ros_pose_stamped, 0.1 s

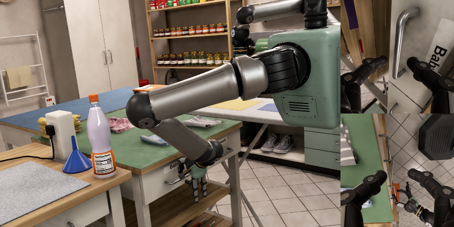R 479 -236 1045, 1 10 -99, -100 1 -1, 30, tips 0 -24 145, 23 103 129, 0 23 147, -23 102 129. L 514 134 771, 75 -18 -63, 64 1 77, 27, tips 0 23 145, 23 -101 130, 0 -21 146, -23 -101 131. Base. Camera -382 1098 1347, 68 -70 -24, -73 -67 -10
right_pose: {position: {x: 0.4793, y: -0.2363, z: 1.0453}, orientation: {x: -0.704, y: 0.709, z: 0.032, w: 0.040}}
right_gripper: {position: 0.0299}
right_thumb: {thumb_x: 0.0000, thumb_y: -0.0244, thumb_z: 0.1448}
right_index: {index_x: 0.0230, index_y: 0.1028, index_z: 0.1289}
right_middle: {middle_x: 0.0000, middle_y: 0.0232, middle_z: 0.1469}
right_ring: {ring_x: -0.0230, ring_y: 0.1025, ring_z: 0.1292}
left_pose: {position: {x: 0.5135, y: 0.1337, z: 0.7709}, orientation: {x: 0.663, y: 0.613, z: 0.239, w: 0.356}}
left_gripper: {position: 0.0272}
left_thumb: {thumb_x: 0.0000, thumb_y: 0.0235, thumb_z: 0.1450}
left_index: {index_x: 0.0230, index_y: -0.1014, index_z: 0.1304}
left_middle: {middle_x: 0.0000, middle_y: -0.0214, middle_z: 0.1462}
left_ring: {ring_x: -0.0230, ring_y: -0.1008, ring_z: 0.1309}
base: {forward: 0.0000, left: 0.0000, turn_left: 0.000}

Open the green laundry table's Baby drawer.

right_pose: {position: {x: 0.4795, y: -0.2363, z: 1.0453}, orientation: {x: -0.704, y: 0.709, z: 0.032, w: 0.040}}
right_gripper: {position: 0.0304}
right_thumb: {thumb_x: 0.0000, thumb_y: -0.0251, thumb_z: 0.1451}
right_index: {index_x: 0.0230, index_y: 0.1023, index_z: 0.1293}
right_middle: {middle_x: 0.0000, middle_y: 0.0238, middle_z: 0.1469}
right_ring: {ring_x: -0.0230, ring_y: 0.1022, ring_z: 0.1295}
left_pose: {position: {x: 0.5178, y: 0.1337, z: 0.7679}, orientation: {x: 0.663, y: 0.613, z: 0.238, w: 0.357}}
left_thumb: {thumb_x: 0.0000, thumb_y: 0.0238, thumb_z: 0.1451}
left_index: {index_x: 0.0230, index_y: -0.1034, index_z: 0.1291}
left_middle: {middle_x: 0.0000, middle_y: -0.0217, middle_z: 0.1463}
left_ring: {ring_x: -0.0230, ring_y: -0.1024, ring_z: 0.1294}
base: {forward: -0.0001, left: 0.0000, turn_left: 0.000}
